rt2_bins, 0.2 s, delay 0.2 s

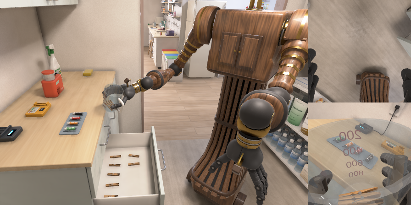R 607 -471 451, 91 -34 -24, -22 -88 41, 77, tips 0 -52 145, 23 40 147, 0 42 146, -23 44 147. L 699 236 450, 0 0 -100, 0 -100 0, 126, tips 0 76 145, 23 -74 147, 0 -74 147, -23 -74 147. Camera 1178 305 922, -69 -56 -46, -64 77 2

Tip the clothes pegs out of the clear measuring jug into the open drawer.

0 123 151 103 116 137 147 131 128 128 128 128 128 128 128 128 128 128 128 128 128 128 128 128 128 128 0 128 128 128 128 128 128 128 128 128 128 128 128
